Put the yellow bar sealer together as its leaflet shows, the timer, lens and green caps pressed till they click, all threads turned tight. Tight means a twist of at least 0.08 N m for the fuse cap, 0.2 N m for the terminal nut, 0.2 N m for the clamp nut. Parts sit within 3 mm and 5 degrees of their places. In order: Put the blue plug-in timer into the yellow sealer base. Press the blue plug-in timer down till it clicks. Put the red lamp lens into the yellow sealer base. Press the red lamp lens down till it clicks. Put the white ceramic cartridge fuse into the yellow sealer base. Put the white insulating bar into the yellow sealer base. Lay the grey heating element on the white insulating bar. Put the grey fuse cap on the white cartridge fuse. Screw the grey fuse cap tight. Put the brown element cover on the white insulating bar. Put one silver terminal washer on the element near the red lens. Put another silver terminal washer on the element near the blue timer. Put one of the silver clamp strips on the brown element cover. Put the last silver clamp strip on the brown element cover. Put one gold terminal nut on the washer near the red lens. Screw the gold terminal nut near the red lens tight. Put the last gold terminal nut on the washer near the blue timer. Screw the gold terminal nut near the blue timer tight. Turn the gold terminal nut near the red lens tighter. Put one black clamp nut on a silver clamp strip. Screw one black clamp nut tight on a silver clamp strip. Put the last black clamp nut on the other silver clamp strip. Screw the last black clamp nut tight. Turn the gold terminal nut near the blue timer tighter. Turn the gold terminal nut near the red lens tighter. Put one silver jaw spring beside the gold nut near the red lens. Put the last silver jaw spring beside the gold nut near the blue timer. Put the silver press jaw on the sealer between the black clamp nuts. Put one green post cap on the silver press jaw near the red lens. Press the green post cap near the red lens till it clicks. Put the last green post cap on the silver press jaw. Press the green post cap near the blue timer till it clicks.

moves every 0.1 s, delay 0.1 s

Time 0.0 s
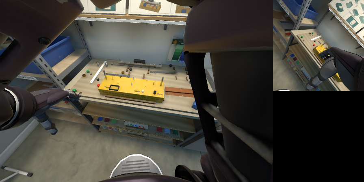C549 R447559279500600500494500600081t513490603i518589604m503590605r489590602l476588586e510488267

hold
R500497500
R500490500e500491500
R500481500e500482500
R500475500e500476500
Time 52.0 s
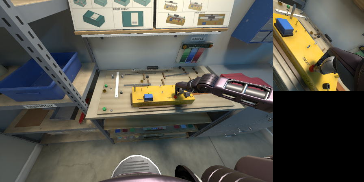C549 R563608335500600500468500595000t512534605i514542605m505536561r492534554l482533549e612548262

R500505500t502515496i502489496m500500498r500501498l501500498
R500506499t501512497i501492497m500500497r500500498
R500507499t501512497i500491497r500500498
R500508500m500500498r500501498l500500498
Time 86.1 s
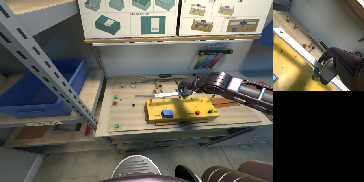C549 R564599326500600500490500600009t514524591i515553592m505537556r492535551l482534546e614550254

R507526497500505500500
R502518498500502500500
hold
hold
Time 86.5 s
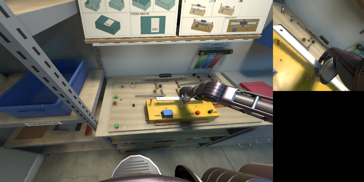C549 R567607325500600500495500600009t514524591i515553592m505537556r492535551l482534546e615552253

hold
hold
Ri501497498r500500499
hold
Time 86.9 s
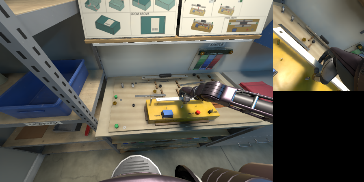C549 R567607325500600500495500600009t514524591i515553592m505537556r492535551l482534546e615552253

hold
hold
hold
hold
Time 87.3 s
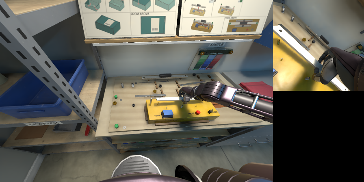C549 R567607325500600500495500600009t514524591i515553591m505537556r492535550l482534545e615552253

R499500501
hold
hold
hold
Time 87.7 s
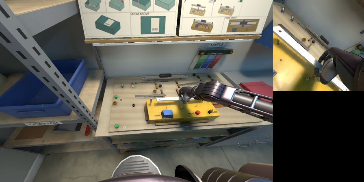C549 R567607325500600500495500600009t514524591i515553591m505537556r492535550l482534545e615552254

R498499499500500498500
R498500499501500497500
R498500499501501497500
R499500499500501497500
